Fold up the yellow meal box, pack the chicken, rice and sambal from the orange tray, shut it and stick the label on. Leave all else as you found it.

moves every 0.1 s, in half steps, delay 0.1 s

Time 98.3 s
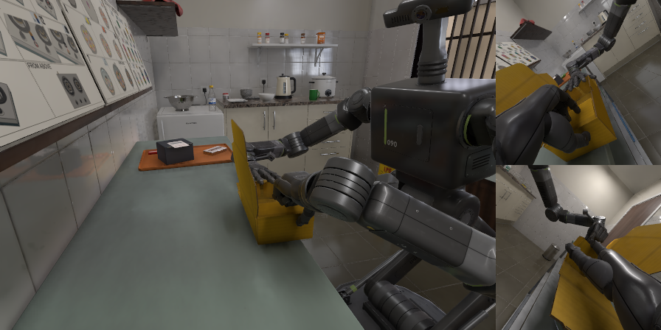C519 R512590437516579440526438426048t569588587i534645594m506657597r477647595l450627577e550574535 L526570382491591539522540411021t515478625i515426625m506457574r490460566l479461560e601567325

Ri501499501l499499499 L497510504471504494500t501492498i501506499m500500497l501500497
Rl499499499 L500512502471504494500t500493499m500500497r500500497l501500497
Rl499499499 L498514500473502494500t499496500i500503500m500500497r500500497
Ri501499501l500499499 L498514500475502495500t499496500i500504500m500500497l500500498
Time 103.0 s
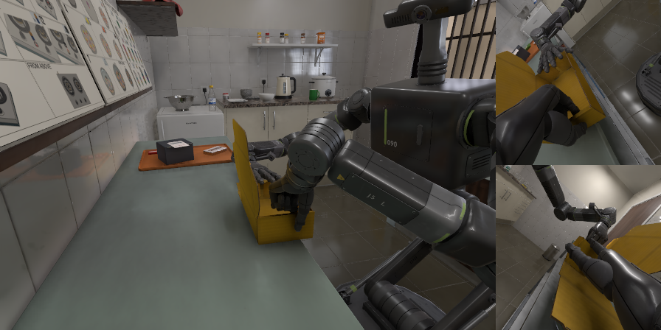C519 R512590437516578440527438426049t569588587i534647592m506657597r477647595l450626578e550574535 L526576379500600497521497402000t516461623i517444623m507455562r490457556l478459551e591557326

Rl499500498
Rl499500498 Lt501494499
Ri501497503l499500498 L502498500
Rl499500498
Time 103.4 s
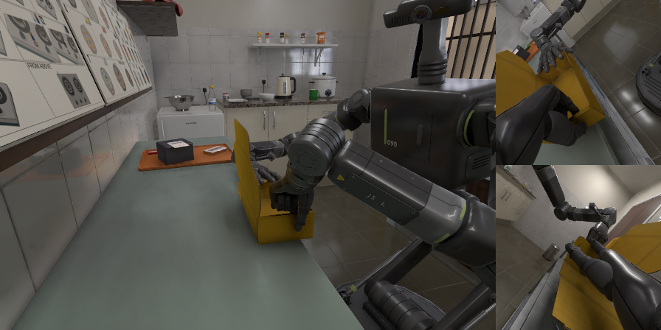C519 R512590437516579440527438426049t569588587i534646593m506657597r477647595l451627578e550574535 L526576379500600497521497402000t516461623i516444624m507455562r490457556l478459551e591557326

Rl498499498
Rl498499498 Lt501492497i501506498
Rl498499498 L502498500
Ri501499502l499499498
Lt501493498
Ri501499502l499499499
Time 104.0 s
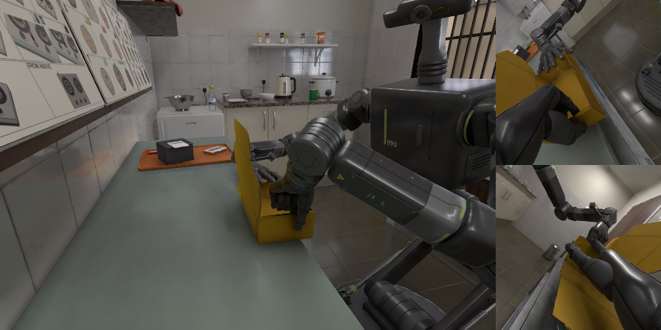C519 R512590437516579440527438426049t569588587i534645593m506657597r477647595l449627577e550574535 L526576379501600497521497402000t516461624i516444624m507455562r490457556l478459551e591557326

Rl501499503 Li501505498
R502496498502502500500l501498505 Lt500497499i500503499
R502482498502504500500i500496505l502497507 Lt500500499i500499500
R505472507500508498500l502498504 Lt500501500
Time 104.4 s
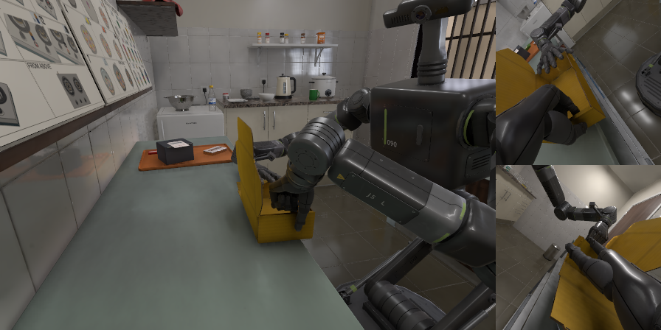C519 R512590437516579441526439426049t569588587i535647592m506657597r477647595l449625578e550574535 L526576379500600497521497402000t516461624i516443624m507455562r490457556l478459551e591557326

R508464520500510498500l501499502 Lt500501500i500498500
R510464543500512498500i500502498 Lt500502500i499498500
R511464564500514498500l500501499 Lt500503500i499496500
R511466576501518496500i499502498 L502486500t500511500i499490501m500500502r500500503l501501503
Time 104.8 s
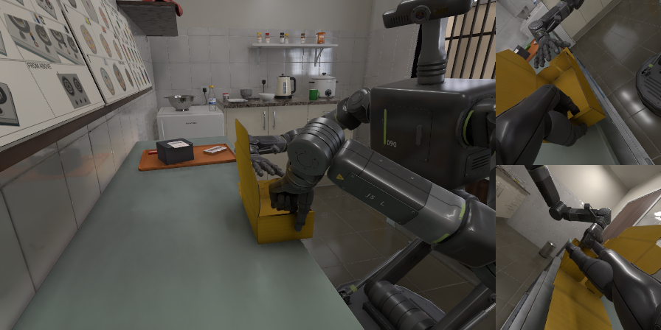C519 R513584441513579440520439424048t569588587i535644595m506657597r477647595l451623582e553570541 L526576379500600497521497402000t516463624i516441624m507455562r490457556l478459551e591557326

R512466580501518496500e548446573 L500466502t499511501m500501507r500502506
R513478578500522498500e558438575 L497450504m500501505r500504505l501502506
R514496572500528500500e569430573 L496442507m499502508r500502505
R513508558500528502500e561430560 L496452511t500502500m499500506r500500502l500500503
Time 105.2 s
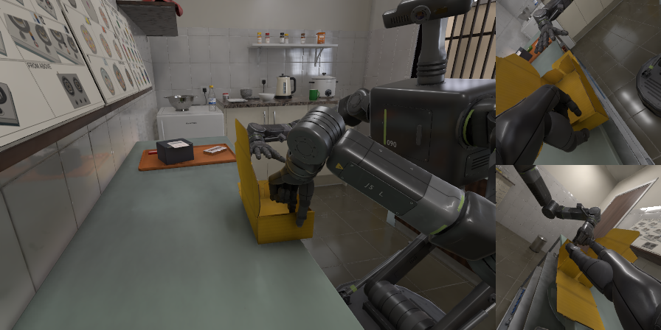C519 R515578457506579439508439421049t569588587i534646593m506657597r477647595l451624581e563560557 L525570380500600497520497402014t515474624i515432625m507456567r490459561l478460555e589554326

R510508539502522502500e543438541 L496472520500498502500i500499500r500500502l500500502
R507506526502516502500e525450526 L495492524m500500502r500500502l500500502
R506504522500512502500e518450520 L493498523502496502500m500500502
R506504522500510502500e517456516 L493496523501496504500r500500502
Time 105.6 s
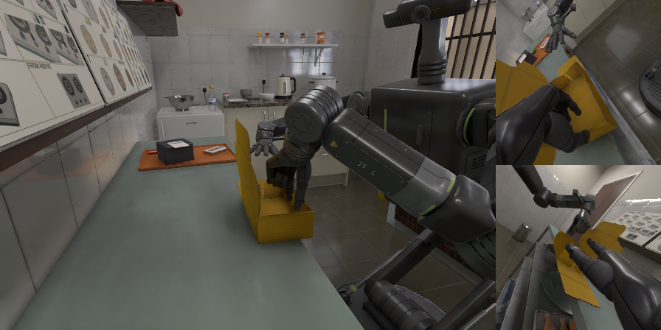C519 R517579467494579439496439421049t569588587i534646593m506657597r477647595l451624581e573547567 L524564384500600496521497402017t515475624i515430625m506457573r490460564l478461558e586551328

R508504520502510502500e520472512 L495496525501496504500
R510504522502512502500 L494496527501496504500
R510506531502518502500 L492502537501494506500
R512508541502524502500 L488504547501492506500
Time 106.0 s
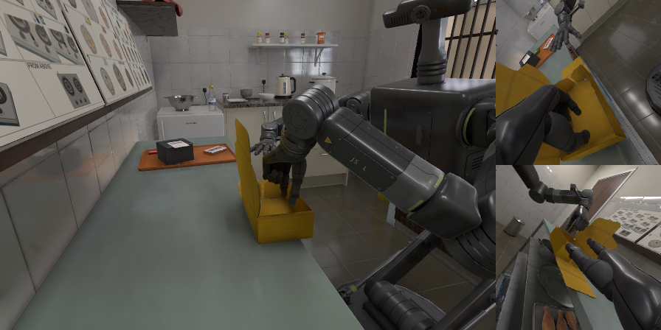C519 R517580471488579440490439421049t569588587i534646593m506657597r477647595l451624581e578541570 L522564389497600497524498403017t515475624i515430625m506457574r490460566l478461559e584551330

R511510547501526504500 L488512549501494506500
R512510551501528504500 L491532533501496504500
R511508545501526504500 L497552516
R509504526502516502500 L501564504
